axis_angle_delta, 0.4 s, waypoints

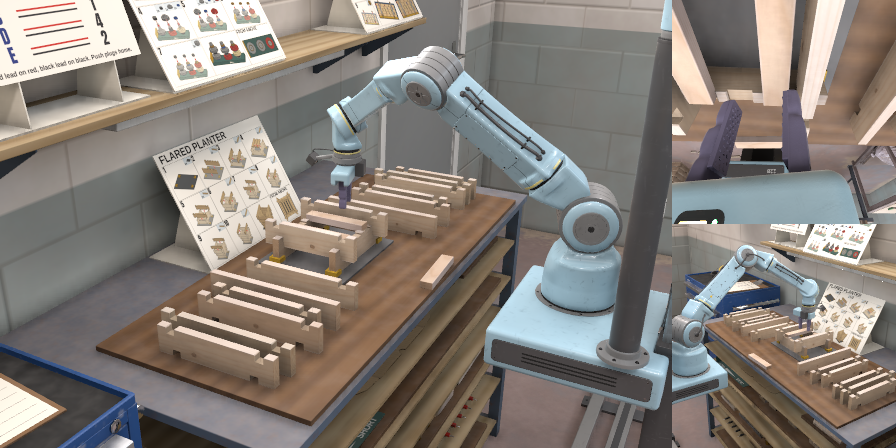R 631 -69 145, 0 0 -100, 27 -96 0, 38. Base. Camera -176 1446 795, 45 -81 -39, -88 -48 0

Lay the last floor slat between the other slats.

position: -7.8 1.2 -2.0; rotation: 0.01 0.00 1.00 28.0
base: 0.0 0.0 0.0
